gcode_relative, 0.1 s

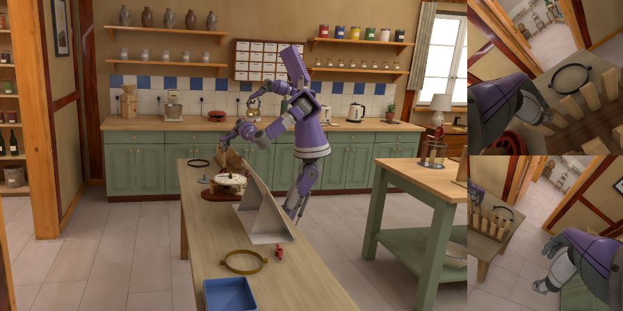R 372 -400 373, 0 0 -100, 97 26 0, 56, tips 15 11 125, 24 82 125, 6 82 125, -10 40 66. L 521 54 123, 6 2 -100, -91 -41 -6, 0, tips 15 -36 125, 16 -57 126, 6 -44 74, -10 -40 66. Base. Camera 100 2430 779, 14 -95 -27, -99 -16 5

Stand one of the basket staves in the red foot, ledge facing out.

T1 G91 G1 X0.0 Y0.0 Z0.0 A0.0 B0.0 C0.0 S56.4
T2 G91 G1 X0.0 Y0.0 Z0.0 A0.0 B0.0 C0.0 S0.4
T2 M100 (thumb) -0.1 -4.5 -1.9
T2 M100 (index) 0.0 4.9 -2.0
